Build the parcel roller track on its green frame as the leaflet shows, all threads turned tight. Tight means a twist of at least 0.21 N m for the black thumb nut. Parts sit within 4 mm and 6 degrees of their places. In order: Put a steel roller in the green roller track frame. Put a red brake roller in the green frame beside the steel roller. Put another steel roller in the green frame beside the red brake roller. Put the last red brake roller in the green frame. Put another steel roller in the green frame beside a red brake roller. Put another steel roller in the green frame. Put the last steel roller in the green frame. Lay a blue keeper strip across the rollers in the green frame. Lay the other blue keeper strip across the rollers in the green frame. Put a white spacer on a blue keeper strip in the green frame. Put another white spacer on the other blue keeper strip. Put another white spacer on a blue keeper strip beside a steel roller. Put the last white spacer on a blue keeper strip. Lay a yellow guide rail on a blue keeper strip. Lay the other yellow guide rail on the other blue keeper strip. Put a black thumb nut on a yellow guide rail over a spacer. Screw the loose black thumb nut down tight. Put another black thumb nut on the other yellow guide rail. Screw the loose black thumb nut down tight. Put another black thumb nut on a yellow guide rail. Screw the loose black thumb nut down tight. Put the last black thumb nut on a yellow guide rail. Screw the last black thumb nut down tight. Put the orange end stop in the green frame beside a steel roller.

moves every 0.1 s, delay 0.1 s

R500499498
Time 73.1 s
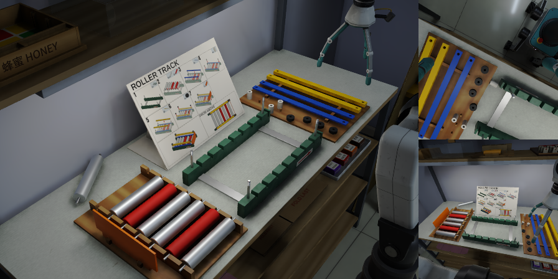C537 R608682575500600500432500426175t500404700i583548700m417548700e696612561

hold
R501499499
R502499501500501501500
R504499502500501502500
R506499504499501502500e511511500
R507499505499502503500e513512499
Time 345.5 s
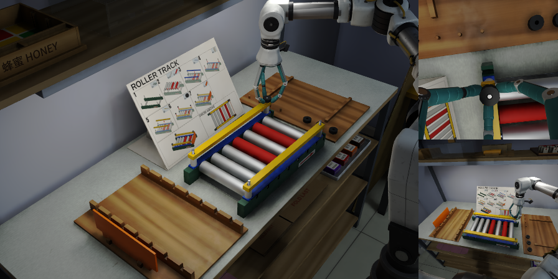C537 R546723594501600499519499402021t500484697i517509698m486508697e635645588

R500498498501513501500t500530487i454476474m540479478
R500498498500514500500t500534485i449473470m545476474
R500498498500514500500t500536483i448472468m547475472
R500498498500514500500
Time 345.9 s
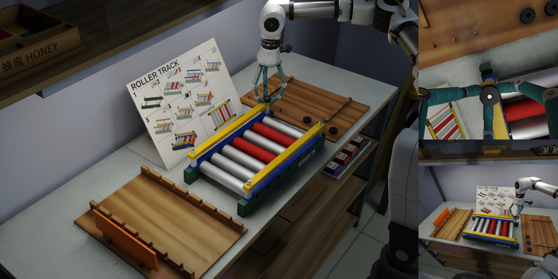C537 R546724594501600500504500400021t500484697i517509698m487508697e635644587

R501498498500514500500
R501498498500514500500
R500498498500514500500
R500498497501513500500
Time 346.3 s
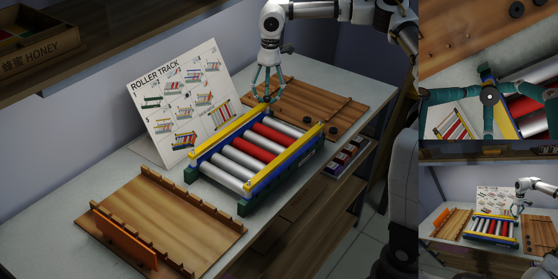C537 R546724594501600499487500401021t500485697i517509698m487508697e635643587

R500498497501513500500
R500498497501513500500
R500498497500514500500i447472468m547476472
R500498497500514501500
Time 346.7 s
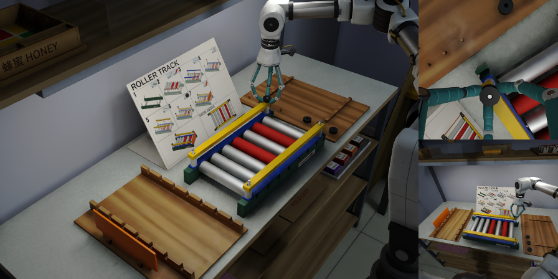C537 R546724594501600500472500404021t500484697i517509698m487508697e635643587

R500498497500514501500
R500498497500514500500
R500498497500513500500
R500498497500513500500
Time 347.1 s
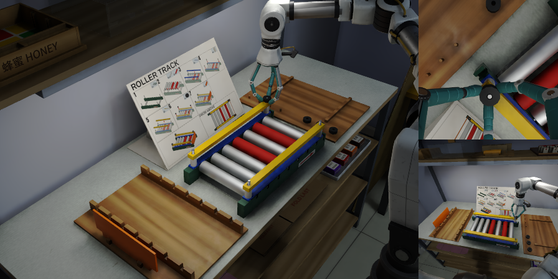C537 R546724594500600499457500410021t500484697i517509698m487508697e635643587

R500498497500513500500
R500498497500514500500t501535484i446473467m547477472
R500498496501514500500
R500498496501514500500
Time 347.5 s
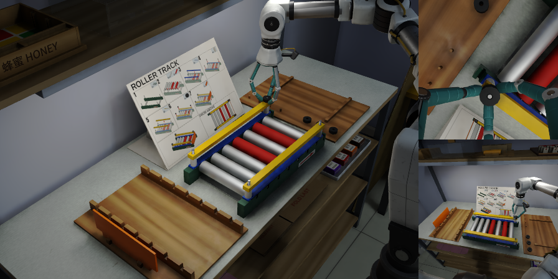C537 R546724595500600499443500418021t500484697i517509698m487508697e635643587

R500498496500514500500
R499498496500514500500
R499498496500513500500
R499497496500513500500e500498499
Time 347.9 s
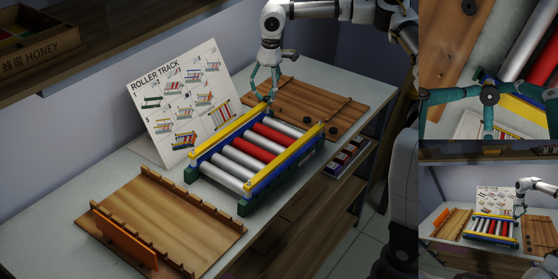C537 R547724595500600499430500428021t500484697i517509698m487508697e635643587

R499497496500513500500e499497499
R499497496500514500500
R499498496500514500500
R499498496500514500500
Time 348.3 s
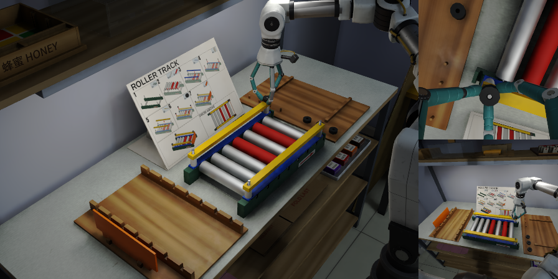C537 R547724595501600499420500440021t500484697i517509698m487508697e635642587

R499498496500514500500t501535485i445474466
R499498496501514500500t501535485i445475467
R499498496501513501500
R499498495501513501500t501534484i444478467m545474472
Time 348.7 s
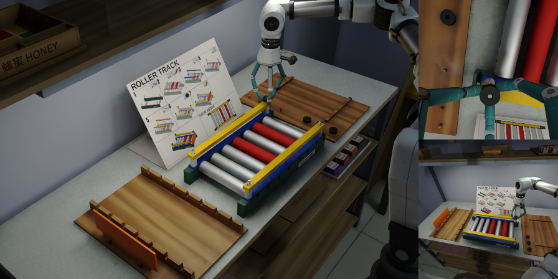C537 R547724595501600499412500453021t500484697i519507698m489510697e635641587

R499498495500512501500
R499498495500509500500t501534485i442480467m543472472
R499498495500507500500t501534485i441482467
R498497495500506500500
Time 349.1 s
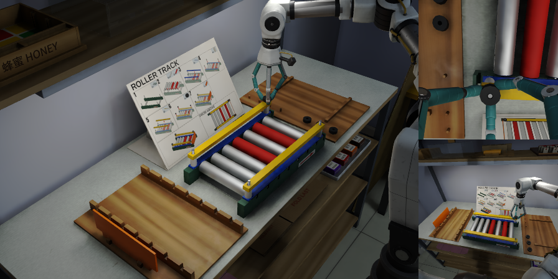C537 R547724595500600499406500465021t500485697i520505698m490511697e635641587

R498497495500505500500t501534485i440484466m542470472
R498498495501505500500t501534485i439484466
R498497495501505501500t501534485i439485466m541469472
R498497495501505501500t502533485i438486466
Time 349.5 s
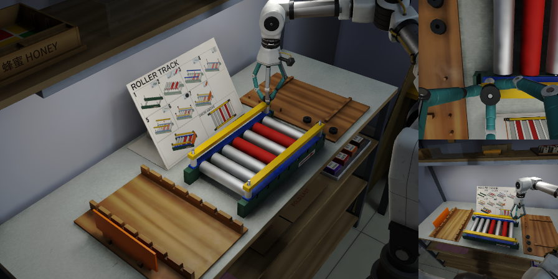C537 R547724595501600499405501470021t500485697i521504698m489511697e635641587

R498497495500505501500t502533485i438487466m541468472
R498498495500505501500t502533486i437488466
R500498498500500500500t502533486m541467472
Rt502533486i436490465m541467471
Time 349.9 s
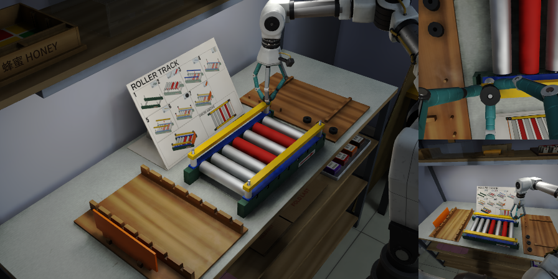C537 R547724595501600499403500474021t500485697i521504698m489510697e635641587

Rt502532486m541466471
Rt502532486i436490465
Rt502532486i435491465m541466471
Rt502530487i437489465m541469472
Rt501515495i467492487m520483490
Rt500499500i500500501m500501500
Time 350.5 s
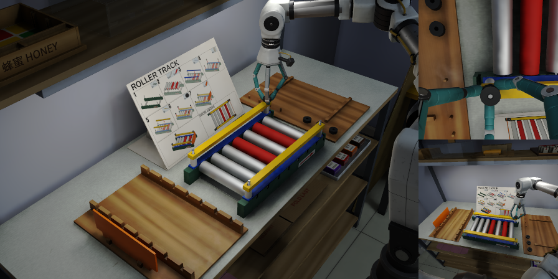C537 R547724595501600499404501472021t500485697i521504698m488509697e635641587

Ri501501500
Rt500499500i501501500m499501500
Rt500499500i501501500m499501500
Rt500498500i502501500m498501500
Rt500498500m498501500
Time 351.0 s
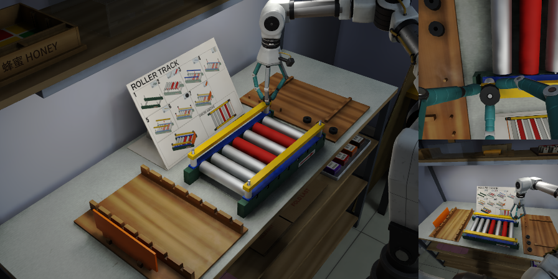C537 R547723595501600499404501472027t500482697i523506699m486511698e635641587

hold
Rm498500500
Rt500497501i499503500m495501501
Rt500496501i499505500m495501501
Rt500496501m495501501
R500499498500496500500t500497501i499504500
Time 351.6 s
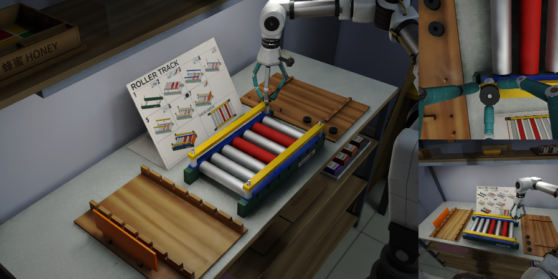C537 R547723595501600499404500473035t500477698i524509699m480513699e635641587

R500498498500490500500
R499497497500478500500i498503501
R499495497500466501500
R500495496500453501500
